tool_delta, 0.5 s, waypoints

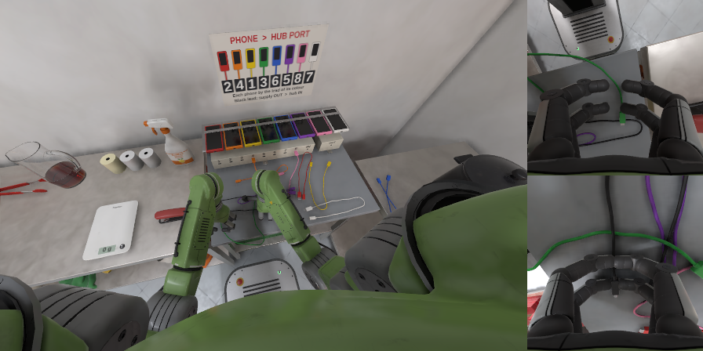R 8 741 279, 0 100 0, 0 0 100, 0, tips 20 -5 128, 18 4 128, -18 11 129, -18 -12 129. L -167 694 195, -1 99 -17, -100 0 6, 15, tips 18 15 131, 18 -15 130, -18 -15 131, -18 15 131. Base. Camera 737, 0 85 53, 100 0 0

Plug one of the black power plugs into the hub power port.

R500500497t499520483i500470472m500468472r500532471 L500500500500500500499t500500500i500500500m500500500r500500500 B500500500
